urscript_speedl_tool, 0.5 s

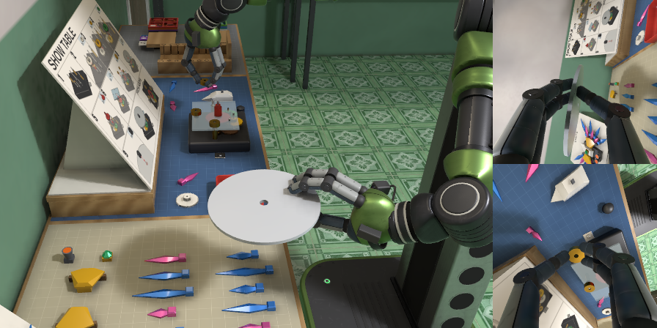R -96 519 1161, 1 100 0, 95 -1 -32, 14, tips 0 -16 144, 12 15 146, -12 15 146. L 89 448 603, -91 -17 37, -16 98 7, 0, tips 0 9 144, 12 -7 146, -12 -6 145. Base. Camera 625, 1 56 83, 100 -2 0

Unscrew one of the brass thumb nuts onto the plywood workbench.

speedl(in_tool([0.108, -0.119, 0.013, 0.01, 0.01, 0.69]), a=5) # right
rq_move(254) # right
set_thumb([0.000, 0.000, 0.000]) # right
set_index([0.000, 0.000, 0.000]) # right
set_middle([0.000, 0.000, 0.000]) # right
speedl(in_tool([0.000, 0.000, 0.000, 0.00, 0.00, 0.00]), a=5) # left
rq_move(255) # left
set_thumb([0.000, 0.000, 0.000]) # left
set_index([0.000, 0.000, 0.000]) # left
set_middle([0.000, 0.000, 0.000]) # left
set_base([0.000, 0.000, 0.000])
